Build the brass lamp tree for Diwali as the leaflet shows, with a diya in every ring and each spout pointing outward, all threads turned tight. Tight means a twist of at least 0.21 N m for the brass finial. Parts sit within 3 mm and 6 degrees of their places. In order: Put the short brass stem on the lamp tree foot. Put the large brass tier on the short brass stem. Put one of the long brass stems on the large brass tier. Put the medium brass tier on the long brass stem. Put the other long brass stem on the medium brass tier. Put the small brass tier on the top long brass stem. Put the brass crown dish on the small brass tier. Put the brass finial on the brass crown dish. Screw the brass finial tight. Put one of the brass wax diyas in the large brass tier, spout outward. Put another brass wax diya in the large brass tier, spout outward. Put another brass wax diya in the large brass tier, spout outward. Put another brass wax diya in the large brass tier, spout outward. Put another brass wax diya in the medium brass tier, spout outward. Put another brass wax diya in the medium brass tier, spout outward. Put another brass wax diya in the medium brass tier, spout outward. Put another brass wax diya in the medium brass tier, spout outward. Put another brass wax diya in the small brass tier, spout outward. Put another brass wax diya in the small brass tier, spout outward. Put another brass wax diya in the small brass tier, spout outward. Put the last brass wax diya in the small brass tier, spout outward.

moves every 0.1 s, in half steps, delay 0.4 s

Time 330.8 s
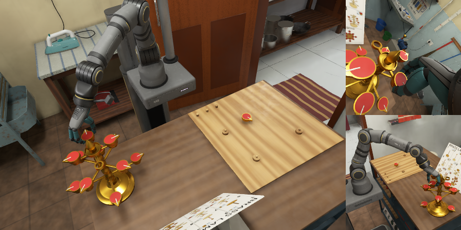C545 R409644368500600501435500424036t512513605i518561605m504562606e456582459

hold
Rt501505500i499497500m500498500
Rt499500500i500499500m500499500
Rt500499500i500501500m500501500
Rt500499500i500502500m500502500
Rt500498500i500503500m500503500
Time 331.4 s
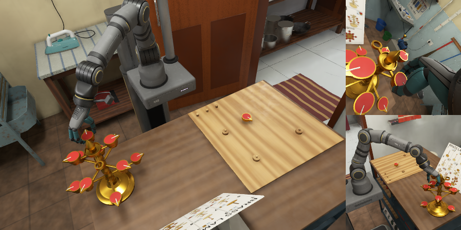C545 R409644368500600501435500424036t513513604i518562605m504562606e456582459

R503494499t500497500i500503500m500503500
R508474502t500495500i500506500m500506500
R520450502t500498500
R543430506
R569422505
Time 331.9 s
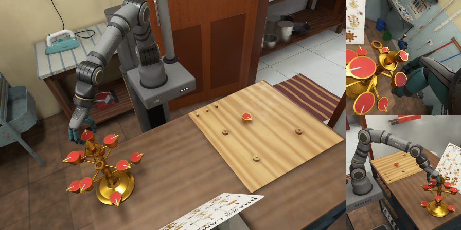C545 R409644368500600501435500424041t512511605i518564605m504564606e456582459

R600442497500498500500
R624472488
R637508482m500500499
R640532481500498500500
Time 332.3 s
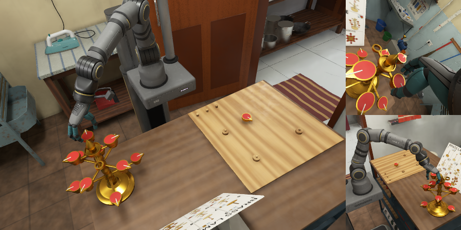C545 R411639368500600501435500424049t512508605i518569605m504570606e456581461

R640548492
R637556507500496500500
R635560526
R632560539
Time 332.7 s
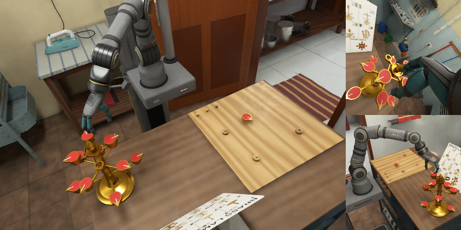C545 R425632367499600501436500423050t512508605i518570605m504570606e459580465

R630560551
R627558556501498498500
R626558562501496498500
R621558567
